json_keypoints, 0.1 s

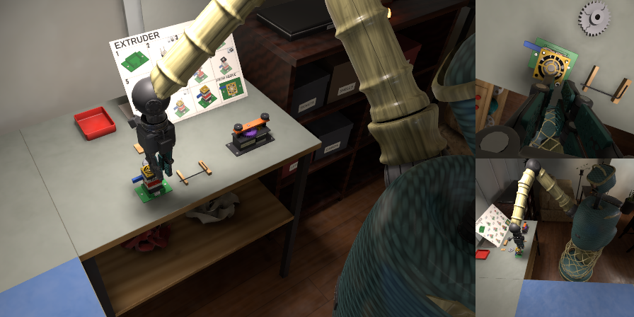R 676 -277 104, 1 0 -100, -59 -81 0, 14. Base. Camera 293 447 895, 17 -71 -68, -97 -26 2
{"arm": {"points": [674.7, -276.5, 223.8, 685.6, -263.1, 103.8, 665.6, -290.6, 103.7]}, "base": [0.0, 0.0, 0.000]}

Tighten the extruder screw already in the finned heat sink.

{"arm": {"points": [672.4, -283.7, 223.3, 676.0, -267.0, 103.3, 669.6, -300.4, 103.3]}, "base": [0.2, 0.0, 0.000]}
